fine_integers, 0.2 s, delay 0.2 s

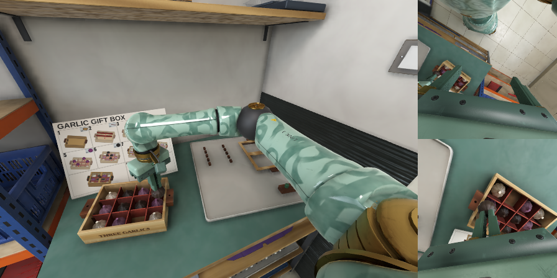R 550 -161 130, 0 0 -100, -21 98 0, 7. L 311 155 417, 0 0 -100, 0 100 0, 110. Base. Head -40 32. Camera 160 -58 534, 65 -55 -53, -65 -76 0
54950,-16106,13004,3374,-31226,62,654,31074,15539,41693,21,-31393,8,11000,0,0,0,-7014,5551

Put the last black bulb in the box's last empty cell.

54581,-8159,12139,3897,-31216,-24,31,31075,15531,41694,21,-31399,21,11000,-4,6,1,-7011,5552
